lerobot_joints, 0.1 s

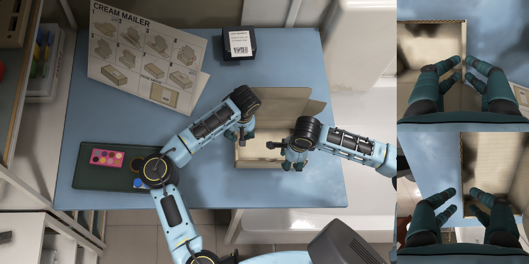R joints 87 22 -86 96 86 -93 72, 455 -27 950, 2 0 -100, 100 3 2, 23, tips 18 -20 131, 19 20 131, -19 20 131, -19 -20 131. L joints 85 32 -77 86 84 -99 -36, 525 139 971, 0 0 -100, -3 100 0, 7, tips 18 11 131, 19 -11 131, -19 -12 131, -19 12 131. Torso joints 675. Base. Camera -14 242 2159, 41 2 -91, 5 -100 0
{"right_j1.pos": 87.4, "right_j2.pos": 21.6, "right_j3.pos": -85.5, "right_j4.pos": 95.7, "right_j5.pos": 86.4, "right_j6.pos": -93.3, "right_j7.pos": 72.3, "right_grip.pos": 21, "right_thumb_x.pos": 18.4, "right_thumb_y.pos": -19.6, "right_thumb_z.pos": 131.0, "right_index_x.pos": 18.6, "right_index_y.pos": 19.6, "right_index_z.pos": 131.0, "right_middle_x.pos": -18.6, "right_middle_y.pos": 20.0, "right_middle_z.pos": 131.3, "right_ring_x.pos": -18.6, "right_ring_y.pos": -19.7, "right_ring_z.pos": 130.7, "left_j1.pos": 84.5, "left_j2.pos": 32.3, "left_j3.pos": -77.2, "left_j4.pos": 85.7, "left_j5.pos": 84.4, "left_j6.pos": -99.4, "left_j7.pos": -35.9, "left_grip.pos": 6, "left_thumb_x.pos": 18.4, "left_thumb_y.pos": 11.5, "left_thumb_z.pos": 131.0, "left_index_x.pos": 18.6, "left_index_y.pos": -11.5, "left_index_z.pos": 131.0, "left_middle_x.pos": -18.6, "left_middle_y.pos": -12.1, "left_middle_z.pos": 131.2, "left_ring_x.pos": -18.6, "left_ring_y.pos": 11.6, "left_ring_z.pos": 131.1, "t1.pos": 674.7, "forward.pos": 0.0, "left.pos": 0.0, "turn_left.pos": 0.0}

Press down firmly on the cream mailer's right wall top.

{"right_j1.pos": 89.8, "right_j2.pos": 21.8, "right_j3.pos": -84.1, "right_j4.pos": 94.0, "right_j5.pos": 89.3, "right_j6.pos": -95.5, "right_j7.pos": 64.2, "right_grip.pos": 21, "right_thumb_x.pos": 18.3, "right_thumb_y.pos": -20.5, "right_thumb_z.pos": 130.2, "right_index_x.pos": 18.6, "right_index_y.pos": 19.7, "right_index_z.pos": 131.0, "right_middle_x.pos": -18.6, "right_middle_y.pos": 20.1, "right_middle_z.pos": 131.2, "right_ring_x.pos": -18.6, "right_ring_y.pos": -20.6, "right_ring_z.pos": 130.7, "left_j1.pos": 84.7, "left_j2.pos": 32.3, "left_j3.pos": -77.1, "left_j4.pos": 85.5, "left_j5.pos": 84.4, "left_j6.pos": -99.5, "left_j7.pos": -36.0, "left_grip.pos": 6, "left_thumb_x.pos": 18.4, "left_thumb_y.pos": 11.5, "left_thumb_z.pos": 131.0, "left_index_x.pos": 18.6, "left_index_y.pos": -11.2, "left_index_z.pos": 130.5, "left_middle_x.pos": -18.6, "left_middle_y.pos": -12.6, "left_middle_z.pos": 131.3, "left_ring_x.pos": -18.6, "left_ring_y.pos": 11.7, "left_ring_z.pos": 131.1, "t1.pos": 673.2, "forward.pos": 0.0, "left.pos": 0.1, "turn_left.pos": 0.0}
